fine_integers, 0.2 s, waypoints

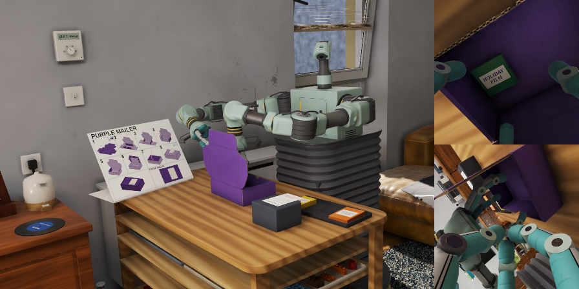R 529 -170 915, 3 87 -49, -87 -22 -44, 6, tips 0 -11 147, 9 5 146, -9 5 146. L 528 -12 833, 0 0 -100, 8 100 0, 96, tips 0 57 146, 48 -28 147, -49 -28 147. Base. Camera 1606 1416 1312, -56 -81 -20, -81 58 -6
52935,-16950,91497,-18445,10986,6076,582,0,-1115,14675,938,519,14630,-944,539,14614,52762,-1235,83268,1189,31362,0,9631,0,5678,14632,4840,-2761,14673,-4852,-2790,14700,0,0,0

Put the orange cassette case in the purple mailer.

52968,-16836,91490,-18462,11006,6078,591,0,-1111,14679,979,517,14650,-935,541,14618,51663,5203,84025,2147,31322,8,10596,0,6096,14614,5344,-3020,14647,-5273,-3016,14673,-17,-5,0
